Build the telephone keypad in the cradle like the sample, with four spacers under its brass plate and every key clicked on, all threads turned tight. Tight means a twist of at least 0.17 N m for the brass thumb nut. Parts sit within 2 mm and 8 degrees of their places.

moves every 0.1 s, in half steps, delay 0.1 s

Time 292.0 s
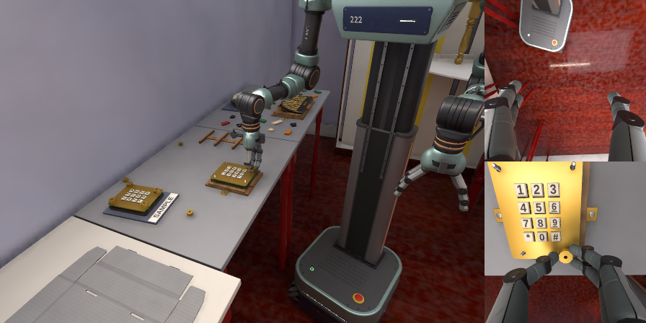C533 R502644470500600499522501598018t500481645i512515646m488516646e555581529 L615629398500600500586500448126t500575645i512426647m488426647e672576454

R500498500502388500500i500501500m500502500
R502498500500388500500t500501501i500503501
R502498502500386500500t500500501
R502500502500388502500m500501501
R502500500500388502500i500502500
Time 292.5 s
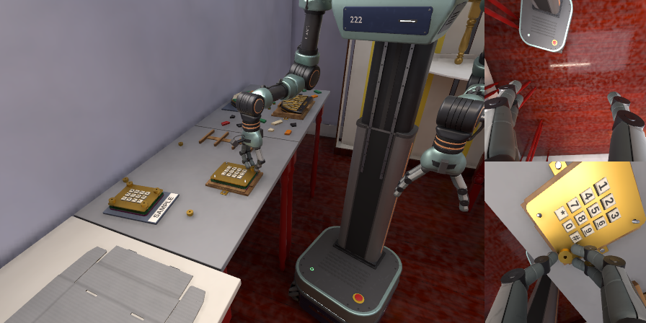C533 R502644470500600499433500574020t500480645i512517647m488518646e555581529 L615629398500600500586500448126t500575645i512426647m488426647e672576454

R502498500500386500500i500501500m500501500
R500498502500388500500
R500498502500390502500
R502498500500390502500
R502498500500386502500
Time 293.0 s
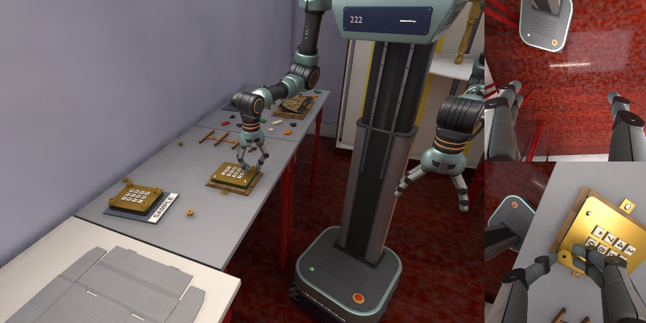C533 R501644470500600499402500478022t500480646i512519647m488519646e555581529 L615629398500600500586500448126t500575645i512426647m488426647e672576454

R502498500502386502500
R500500502502386500500
R500500500500386500500
R500498500500388502500
R502498502500390502500
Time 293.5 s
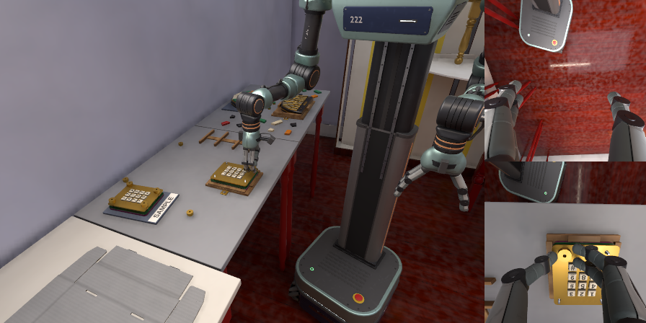C533 R501644470500600499474499403022t500480646i512519647m488519646e555581529 L615629398500600500586500448126t500575645i512426647m488426647e672576454

R502498502500386500500
R502498500502386500500
R502498500502388502500
R502498500500388502500
R502498502500388500500
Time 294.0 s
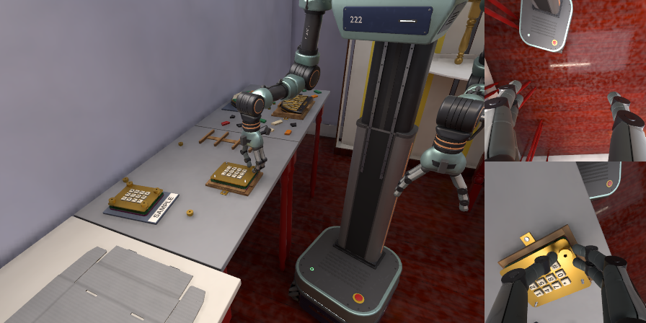C533 R502644470500600499572500430022t500480646i512519647m488519646e555581529 L615629398500600500586500448126t500575645i512426647m488426647e672576454

R502498502500388500500
R500500500500388502500
R500500500500386502500
R502498500500390502500
R502498500500422500500
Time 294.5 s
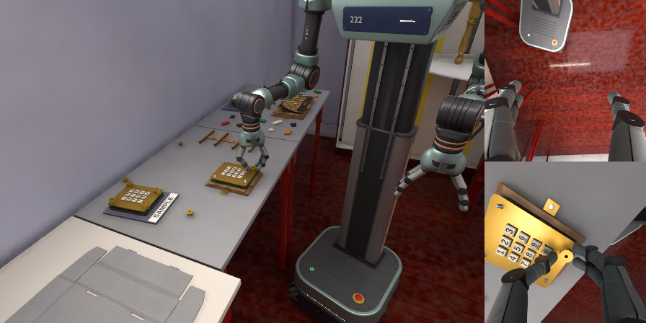C533 R501644470500600499596500529022t500480646i512519647m488519646e555581529 L615629398500600500586500448126t500575645i512426647m488426647e672576454

R502498500500466500500
hold
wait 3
R502500502
hold
hold
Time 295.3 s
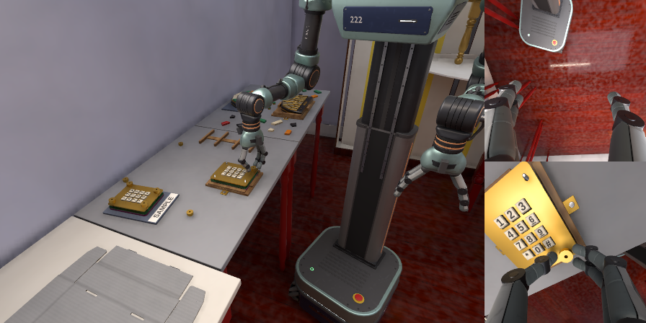C533 R502644470500600499580501560022t500480646i512519647m488519646e555581529 L615629398500600500586500448126t500575645i512426647m488426647e672576454

Rt500502500i500498500m500499500
R502500500500502500500t500506500i500495500m500496500
R502502500i500495500
R500502500500504500500t500503500i500495500m500496500
R502500502t500500499i500498500m500496501
R502500502500504500500t500502499m500501500
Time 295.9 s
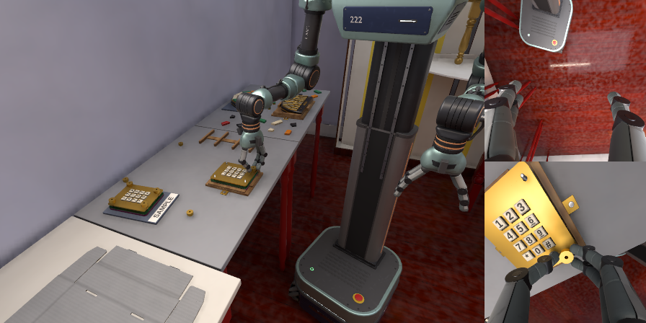C533 R501644470500600499581501559015t500483646i512515647m488515647e555581529 L615629398500600500586500448126t500575645i512426647m488426647e672576454

R502500502500506500500t500508497i500496498m500497499
R502500500500514500500t500513496i500492497m500494497
R502500500500552500500t500515494i500490496m500491496
R502498502500592500500
R502498502500608500500m500491497
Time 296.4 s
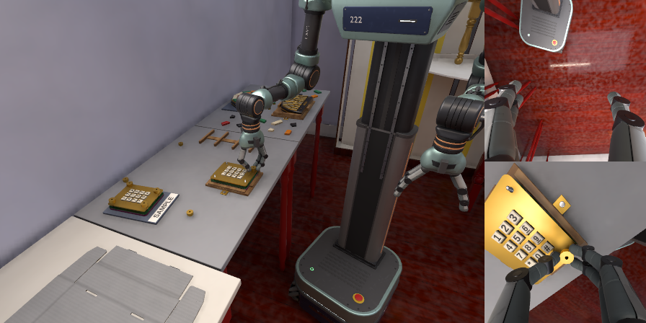C533 R501645470500600499597501524011t500485645i512513646m488514646e555581529 L615629398500600500586500448126t500575645i512426647m488426647e672576454

R502498500500614498500
R502498498498612498500t500512495
R502498498498612500500
R502496498500614500500
R502496498500612500500
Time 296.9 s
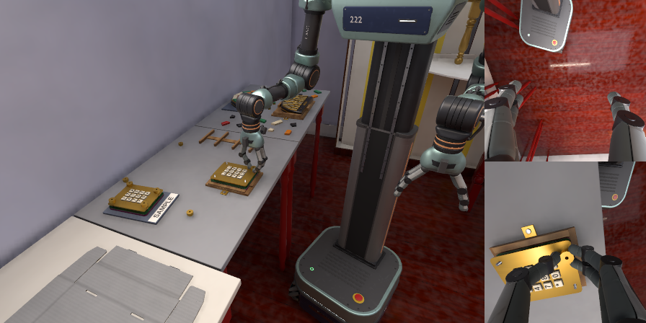C533 R502645471500600499568500426011t500486645i512513646m488514646e555581529 L615629398500600500586500448126t500575645i512426647m488426647e672576454

R500498498500614500500
R500498498498610500500
R500496498498612500500
R498496498500612500500
R498498498500612500500
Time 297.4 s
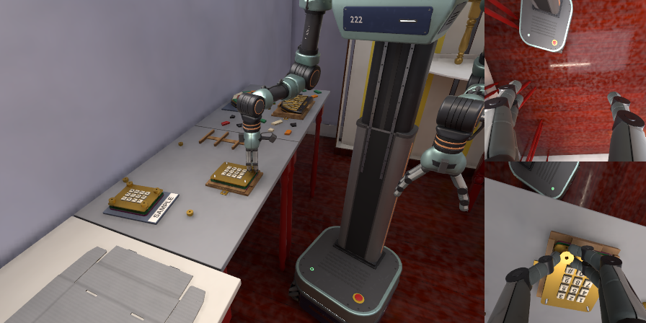C533 R502645470500600499477499403011t500485645i512513646m488514646e555581529 L616629398500600500586500448126t500575645i512426647m488426647e672576454

R498498500498612500500
R496496499498612500500
R496496499500612500500
R498498500500612500500
R498498500500612500500
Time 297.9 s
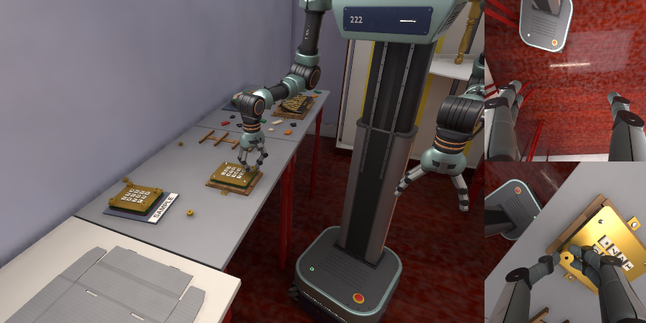C533 R502645470500600499404500473011t500485645i512513646m488514646e555581529 L615629398500600500586500448126t500575645i512426647m488426647e672576454

R498496502500612500500
R498496502500612500500
R500498502498612500500t500509497i500494498m500494497
R500498502498612500500m500493497
R501496504500612500500
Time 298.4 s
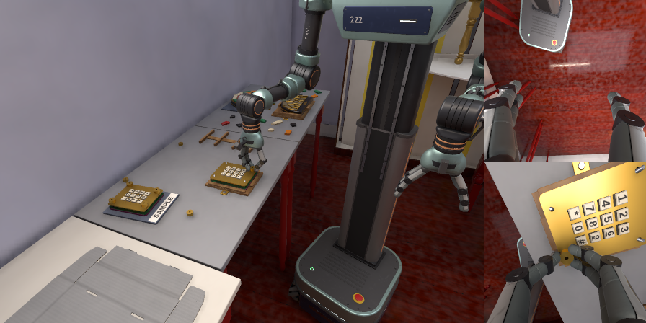C533 R502645470500600499430501571011t500485645i512513646m488514646e555581529 L615629398500600500586500448126t500575645i512426647m488426647e672576454

R501498504500612498500t500509497i500495498m500494498
R502498502500612498500
R502498500500614500500
R502498500500612500500
R504496501498578500500
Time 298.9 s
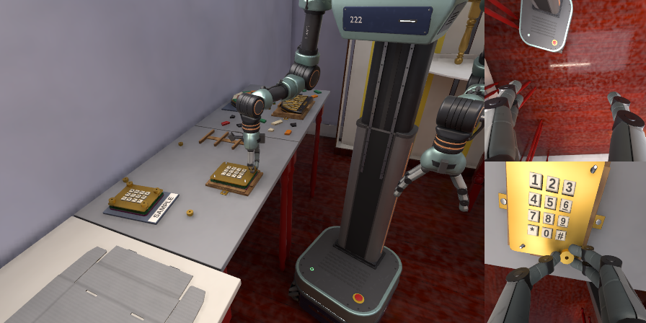C533 R501645470499600499528501596011t500485645i512513646m488514646e555581529 L615629398500600500586500448126t500575645i512426647m488426647e672576454

R504498501500534500500
R502498500500508500500
hold
Rt500507497
R502496502500498500500t500503499i500498499m500497499
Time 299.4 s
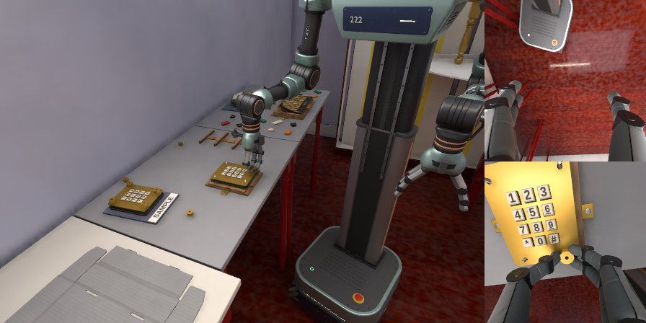C533 R501645470500600499551501586011t500485646i512513646m488514646e555581529 L615629398500600500586500448126t500575645i512426647m488426647e672576454

Rt500499500i500501500m500501500
R502496500500494500500t500498500i500502500m500502500
R502496500500486500500t500497500i500503500m500503500
R502496500500456500500t500497500i500503500m500504500
R502496502500416500500i500503500m500503500
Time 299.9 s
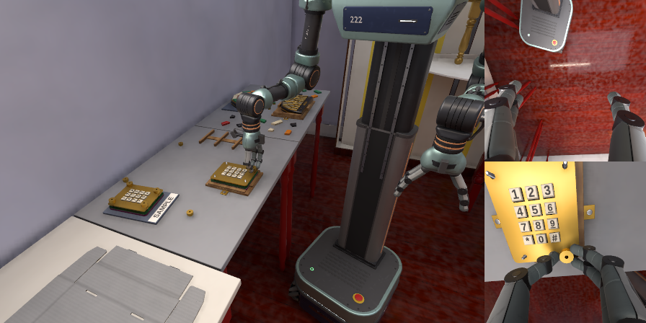C533 R502644470500600499543501590017t500482646i512516647m488517646e555581529 L615629398500600500586500448126t500575645i512426647m488426647e672576454

R500498502500394502500t500498500m500501500
R500498500500388502500
R502498500500388502500i500501500
R502498500500388500500
R502498502502388500500
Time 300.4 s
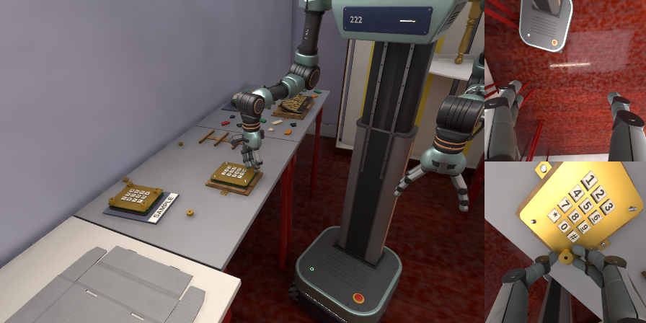C533 R502644470500600499447501585022t500480646i512518647m488519646e555581529 L615629398500600500586500448126t500575645i512426647m488426647e672576454

R502498500500386502500
R502500498500386502500
R500500500500386502500
R500498502500390500500
R502498502502386500500
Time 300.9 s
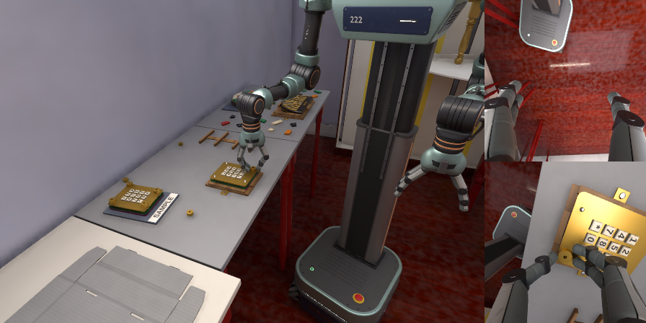C533 R501644470500600499401500484022t500480646i512519647m488519646e555581529 L615629398500600500586500448126t500575645i512426647m488426647e672576454

R502498502500386502500
R502498500500386502500
R502498500500388502500
R502498500500386500500
R500500502502388500500
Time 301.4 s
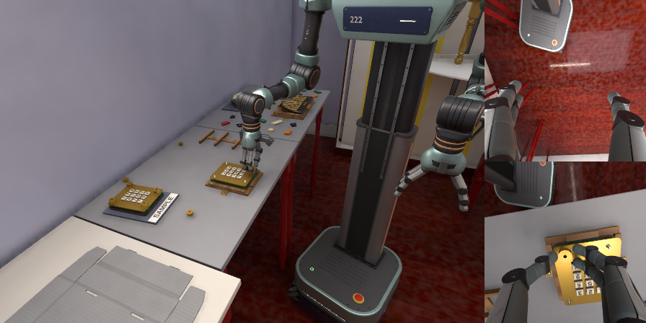C533 R502644470500600499457499410022t500480646i512519647m488519646e555581529 L615629398500600500586500448126t500575645i512426647m488426647e672576454

R500500500502386502500
R502498500500388502500
R502498502500388500500
R502498502500386500500
R500498500500388502500
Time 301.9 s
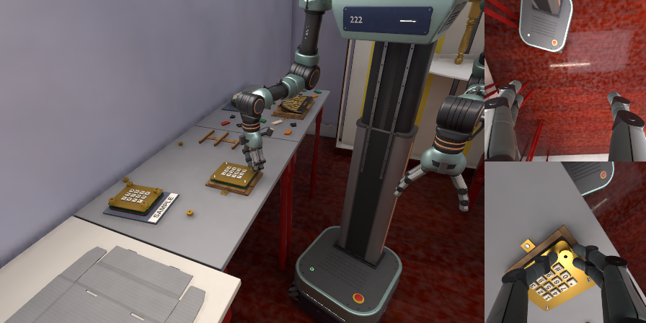C533 R502644470500600499567499426022t500480646i512519647m488519646e555581529 L615629398500600500586500448126t500575645i512426647m488426647e672576454

R500498500500388502500
R502498500502386502500
R502498500502388502500
R502500500500388500500
R502500502500388500500
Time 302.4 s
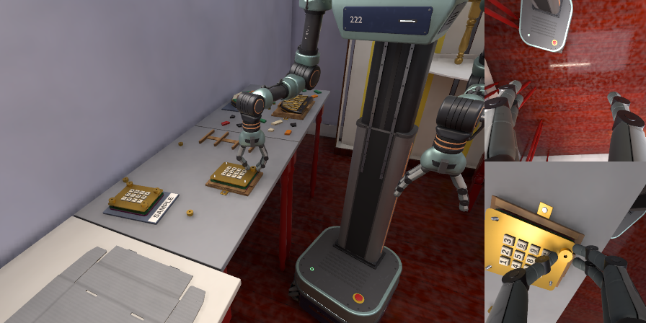C533 R502644470500600499597500523022t500480646i512519647m488519646e555581529 L615629398500600500586500448126t500575645i512426647m488426647e672576454

R500498502500410502500
R502498500500452502500
R502498500
hold
hold
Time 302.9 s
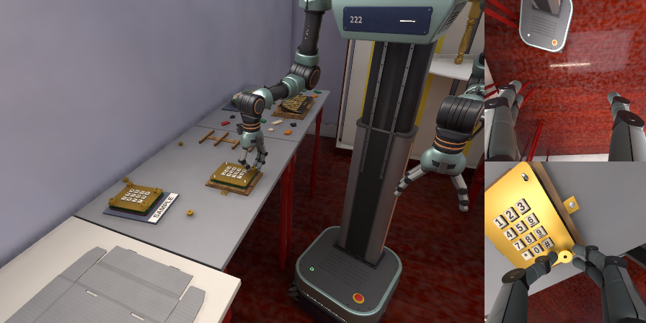C533 R502644470499600499579501561022t500480646i512519647m488519646e555581529 L615629398500600500586500448126t500575645i512426647m488426647e672576454

R500500502500502500500t500506500i500495500m500496501
hold
R502500500500504500500t500506500i500495500m500495500
Rt500500499i500495500m500494500
R503502503i500499500m500494499
R503502503500504500500t500507497i500497498m500496498
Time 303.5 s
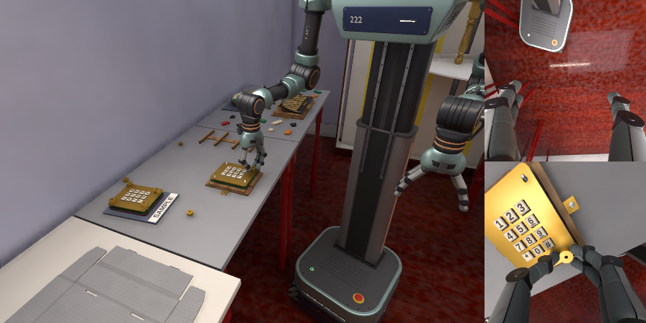C533 R501644470499600499581501559015t500483646i512515647m488515647e555581529 L615629398500600500586500448126t500575645i512426647m488426647e672576454

R502500502500506500500t500514495i500494497m500494497
R500500500500516500500t500516495i500493497m500494497
R500500500500554498500t500512496i500495498m500494498
R502498500500592498500i500494498
R504498501500606500500t500511496i500493498m500492497
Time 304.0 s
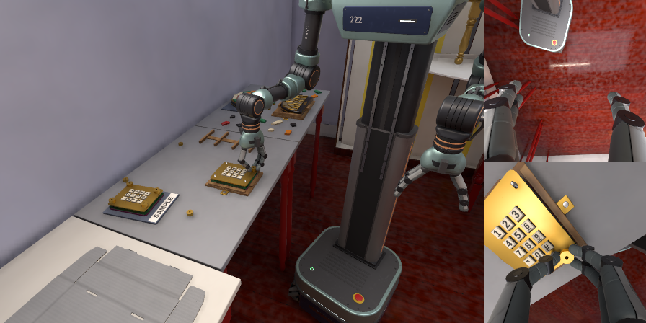C533 R501645470500600499591500541012t500485645i512514646m488514647e555581529 L615629398500600500586500448126t500575645i512426647m488426647e672576454

R504498501498610500500t500513495i500491497m500490496
R502498500498614500500
R502500498500614500500t500514494
R502498498500612500500
R500498498498614500500
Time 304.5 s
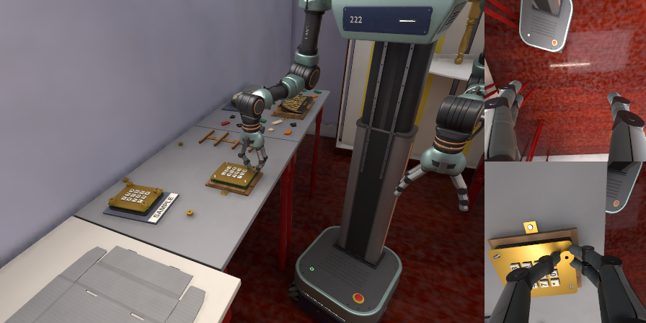C533 R501645470500600499581500442011t500485645i512513646m488514646e555581529 L615629398500600500586500448126t500575645i512426647m488426647e672576454

R500498498498614500500
R500498498498612498500
R500498498500612498500
R498498498500612500500
R498498498500614500500
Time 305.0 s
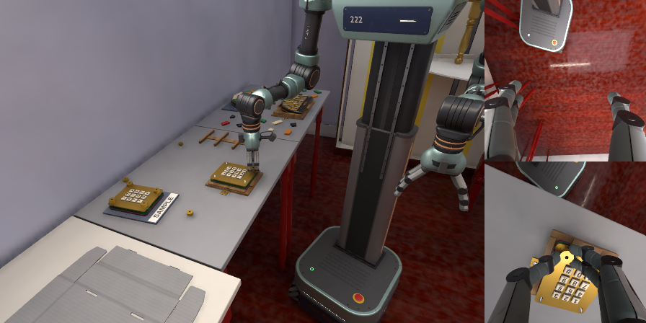C533 R502645470500600500489500401011t500485645i512513646m488514646e555581529 L616629398500600500586500448126t500575645i512426647m488426647e672576454

R498498498498614500500
R496498499498614500500
R496498499500612500500
R496498499500612500500
R498498500500612500500
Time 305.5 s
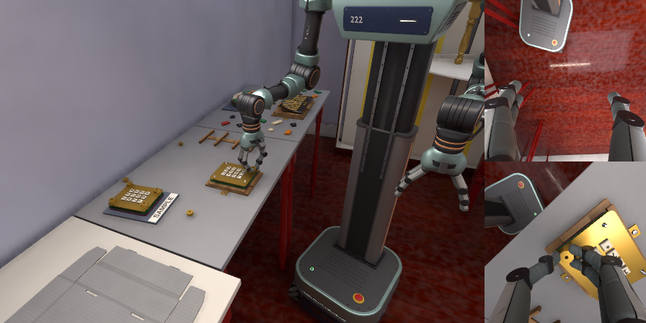C533 R502645470500600499407500463011t500485645i512513646m488514646e555581529 L616629398500600500586500448126t500575645i512426647m488426647e672576454

R498498502500612500500
R498498502500614500500
R500498502500614500500
R500498502500612500500
R500498502500612500500
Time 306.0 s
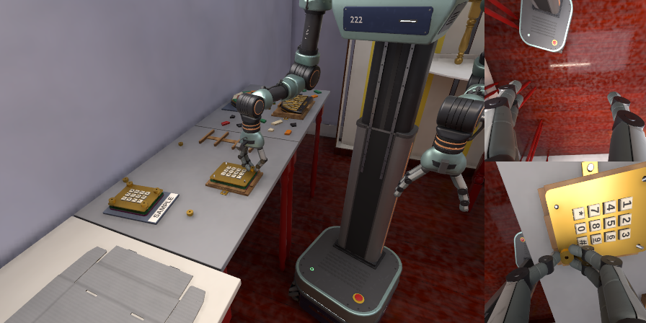C533 R502645470500600499430501572011t500485645i512513646m488514646e555581529 L615629398500600500586500448126t500575645i512426647m488426647e672576454

R500498502500612500500
R501498504500610500500
R501498504500612500500
R502498502498612498500
R502498500498580498500
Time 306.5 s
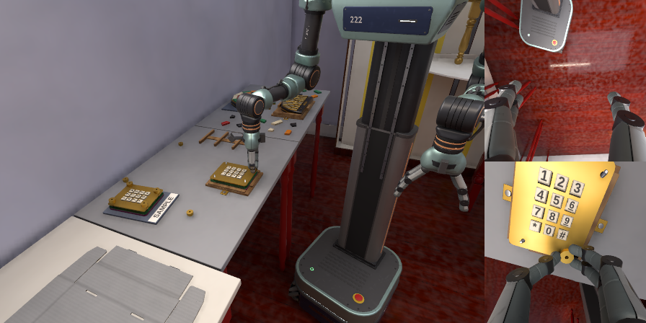C533 R501645470500600499528501596011t500485645i512513646m488514646e555581529 L615629398500600500586500448126t500575645i512426647m488426647e672576454

R504498501500532500500
hold
hold
Rt500512496m500491497
R502496500500498500500t500505498i500496499m500496499
R502496500500492500500t500499500i500501500m500501500
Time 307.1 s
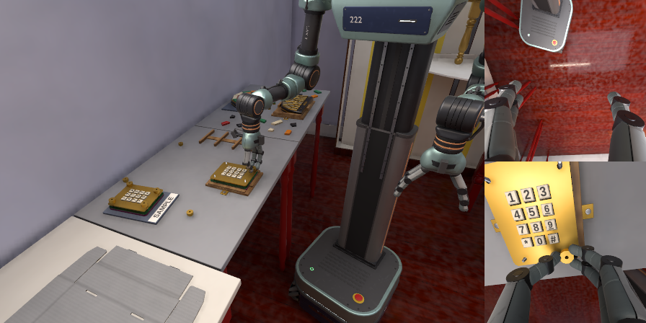C533 R501645470500600499551501586011t500485645i512513646m488514646e555581529 L615629398500600500586500448126t500575645i512426647m488426647e672576454

R502496500500480500500t500498500i500502500m500502500
R502494500500444500500t500497500i500503500m500503500
R502494500500408502500t500497500i500503500m500504500
R500496502500392502500
R502500502500386502500
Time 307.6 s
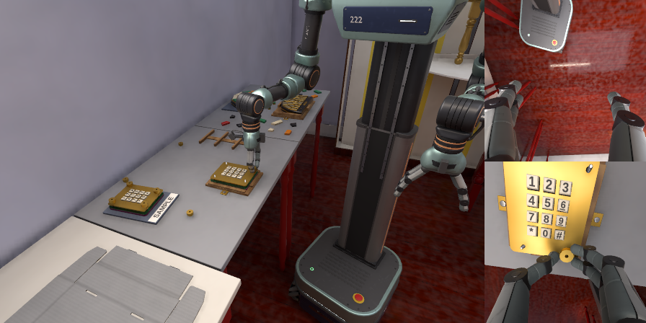C533 R502644470500600499512501599018t500482646i512516647m488517647e555581529 L615629398500600500586500448126t500575645i512426647m488426647e672576454

R502500500500388500500i500501500
R502498500500388500500i500501500
R500498500500386502500
R500498502500388502500
R502498502500386502500
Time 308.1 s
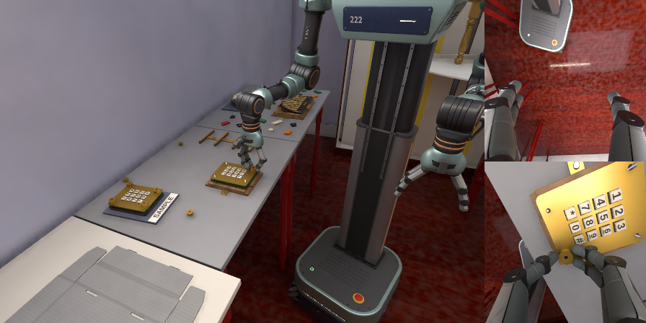C533 R501644470500600499413500550021t500481646i512518647m488519647e555581529 L615629398500600500586500448126t500575645i512426647m488426647e672576454

R502498500500386500500
R502500500502386500500
R500500500500390502500
R500498502500386502500t500500499
R502498502500388502500
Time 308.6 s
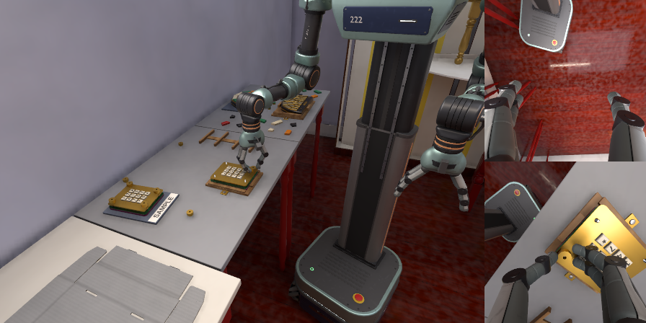C533 R502644470500600499410499457022t500480646i512519647m488519647e555581529 L615629398500600500586500448126t500575645i512426647m488426647e672576454

R502498500500388502500t500500499
R500498500502388500500
R500498500502388500500
R500498500500388502500
R502500500500388502500
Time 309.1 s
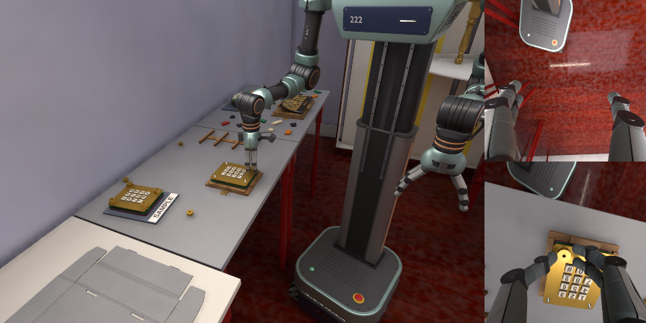C533 R502644470500600499494499400022t500479645i512519647m488518647e555581529 L615629398500600500586500448126t500575645i512426647m488426647e672576454

R502500502500388500500t500501500
R502498502500388500500
R500498500500386502500
R502498500500388502500
R502498500502386502500
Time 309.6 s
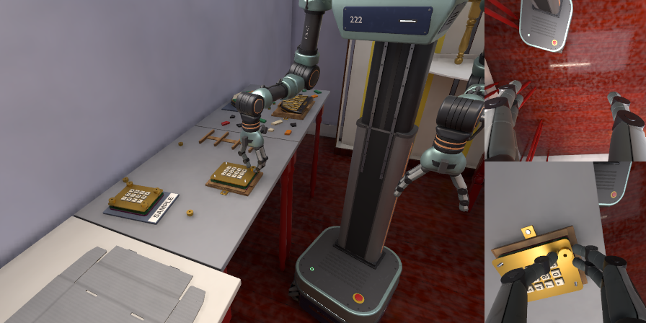C533 R501644470500600499584499446021t500480645i512519647m488518647e555581529 L615629398500600500586500448126t500575645i512426647m488426647e672576454

R502498500502388502500
R502498500500388500500
R502500502500390500500
R500500502500422502500
R502498500500468502500
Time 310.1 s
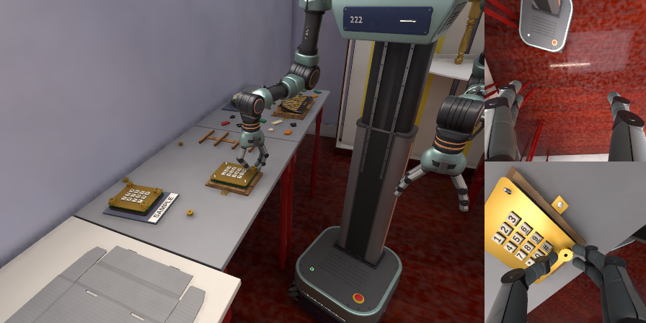C533 R502644470500600499587500548021t500480645i512519647m488518647e555581529 L615629398500600500586500448126t500575645i512426647m488426647e672576454

R502498500500494500500
hold
Rt500501500i500498500m500498500
R500498500500502500500t500504500i500495500m500495500
R500500502
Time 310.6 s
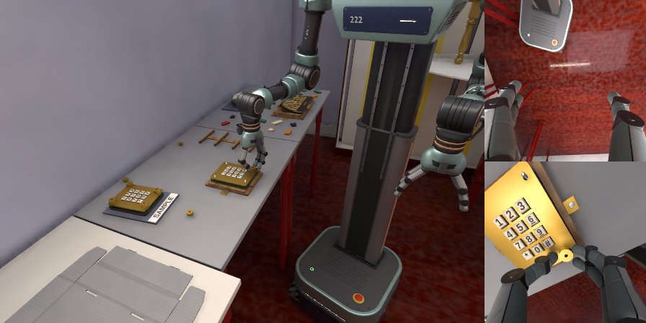C533 R502644470500600499580501561020t500481645i512518647m488518647e555581529 L615629398500600500586500448126t500575645i512426647m488426647e672576454

R502502502500502500500t500504500i500495500m500495500
R502502500500504500500t500502501i500499500m500498500
R502502500t500506498i500494498m500495498
R502502500500504500500t500516493i500488495m500489495
R502502500500512500500t500517491i500486494m500487494
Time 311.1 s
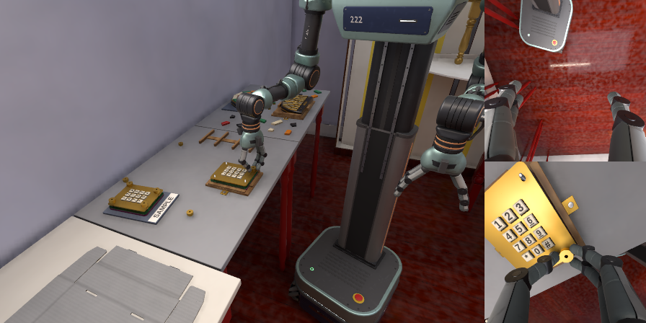C533 R501645470500600499581501559014t500484646i512515647m488514647e555581529 L615629398500600500586500448126t500575645i512426647m488426647e672576454

R502500500500524500500t500517492i500485494m500487495
R502500500500556500500t500518491i500484494m500487495
R502498500500590500500t500520490i500483493m500485494
R502498500498606500500t500523488i500481492m500483493
R502500500498610500500
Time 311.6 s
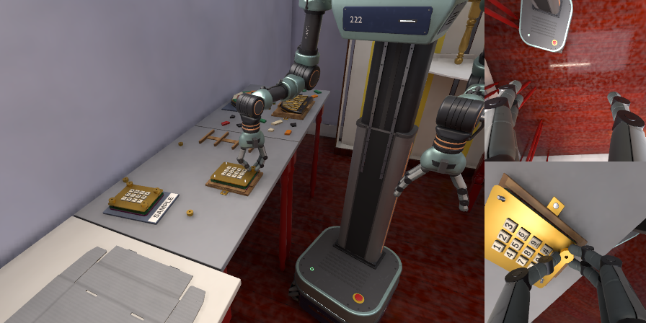C533 R501645470500600499600500510010t500486645i512513646m488511645e555581529 L615629398500600500586500448126t500575645i512426647m488426647e672576454

R502498500500614500500t500517492i500486494m500489495
R502498500500612498500m500489496
R502500500498612498500t500518491m500488495
R502498500498614500500t500519491i500485494
R502498498500614500500t500522489i500482493m500485494
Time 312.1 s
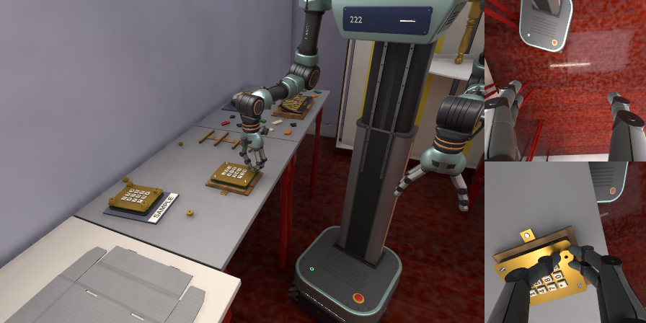C533 R501645470500600499566499425010t500485645i512513646m488511646e555581529 L615629398500600500586500448126t500575645i512426647m488426647e672576454

R500500498500614500500
R500498498500614500500t500523488i500482492m500484493
R500498498500614498500
R500500498498612498500t500520490i500484493m500487494
R500498500498612500500t500518492i500486495m500489496
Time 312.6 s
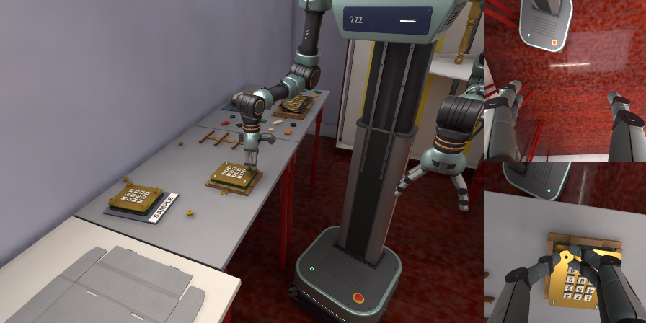C533 R502645470500600500464500407009t500485645i512512646m488511646e555581529 L616629398500600500586500448126t500575645i512426647m488426647e672576454

R498498500500604500500t500521489i500484493m500486494
R498500500500566500500t500524488i500482492m500484493
R498498500500524500500
R498498500
hold
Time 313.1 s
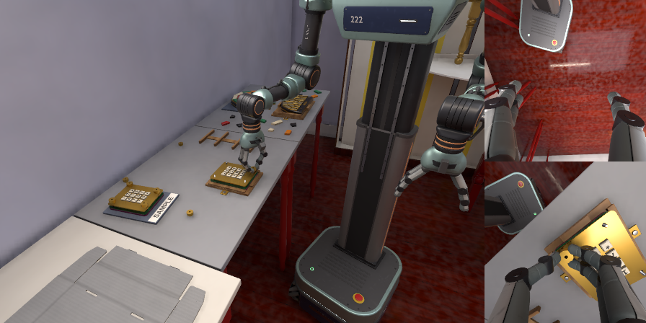C533 R502645470500600499412500453009t500485645i512512646m488511646e555581529 L616629398500600500586500448126t500575645i512426647m488426647e672576454

R498498500500504502500
R498498500500528500500
R498498500500548500500
R498498500500538500500
hold
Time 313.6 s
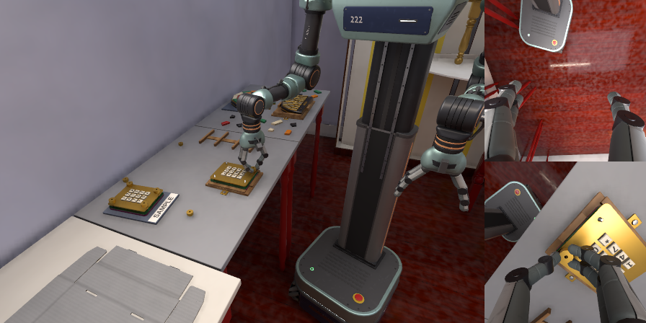C533 R502645470500600499404500471009t500485645i512512646m488511646e555581529 L616629398500600500586500448126t500575645i512426647m488426647e672576454

hold
hold
R498498500500528500500
R498498500500552500500
R498498500500540500500
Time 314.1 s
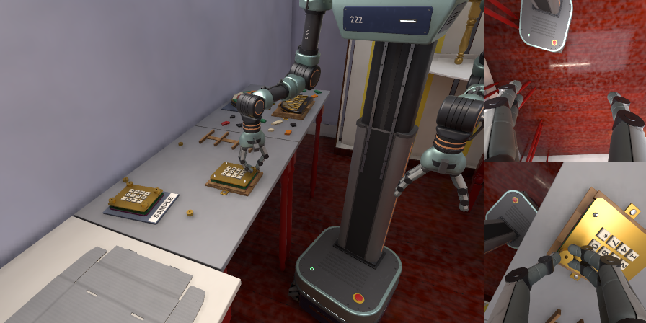C533 R502645470500600499401500485009t500485645i512512646m488511646e555581529 L616629398500600500586500448126t500575645i512426647m488426647e672576454

hold
hold
R498498502500530500500
R498498502500554500500
R498498502500538500500
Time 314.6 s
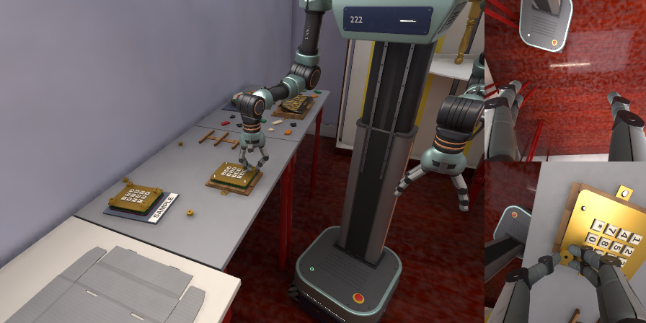C533 R502645470500600499402500518009t500485645i512512646m488511646e555581529 L616629398500600500586500448126t500575645i512426647m488426647e672576454

hold
R498498502500502500500
hold
hold
R500498500500528500500
